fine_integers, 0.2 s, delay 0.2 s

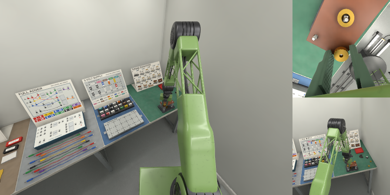R 779 -13 88, 1 0 -100, -26 -97 0, 31. Base. Head -1 44. Camera 22 193 919, 72 -1 -69, -2 -100 0
77944,-1274,8760,31114,-4110,103,3145,0,0,0,-201,7598

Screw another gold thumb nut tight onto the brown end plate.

77851,-1331,8759,30753,6449,113,3145,0,1,0,-227,7604
